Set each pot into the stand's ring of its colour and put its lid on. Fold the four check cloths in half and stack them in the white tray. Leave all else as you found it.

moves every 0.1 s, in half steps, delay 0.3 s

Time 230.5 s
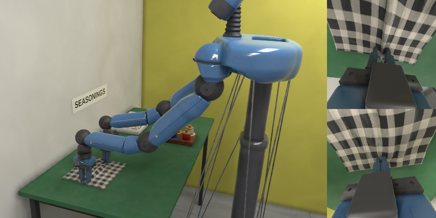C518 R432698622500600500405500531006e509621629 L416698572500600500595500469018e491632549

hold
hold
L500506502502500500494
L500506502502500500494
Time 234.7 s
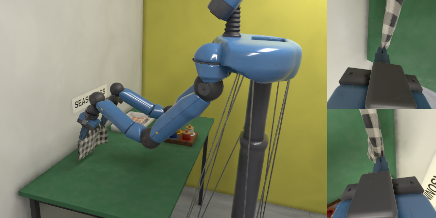C518 R422652649461591513413459528003e518630638 L406652599461591512587541472002e494631559

L499496504
L500498500
hold
hold
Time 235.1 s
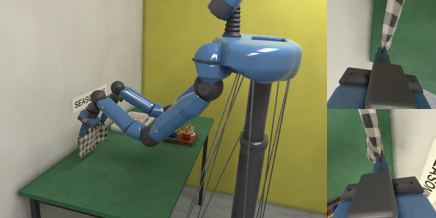C518 R421651653459590513414457528003e518630640 L405651603459590513586543473002e494630561

hold
hold
L500500498
L501500496
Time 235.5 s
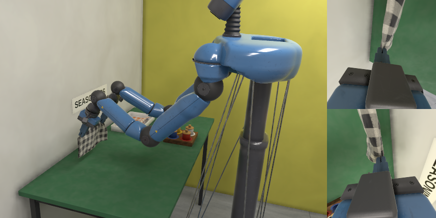C518 R421651653459590513414457528003e518630640 L405651603459590513586543473002e494630561

hold
hold
L500498500
hold
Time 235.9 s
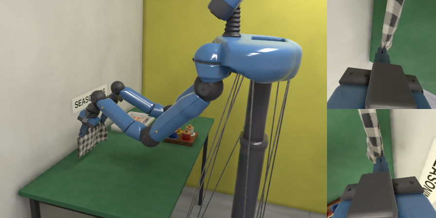C518 R421651653459590513414457528003e518630640 L405651603459590513586543473002e494630560

hold
hold
hold
hold
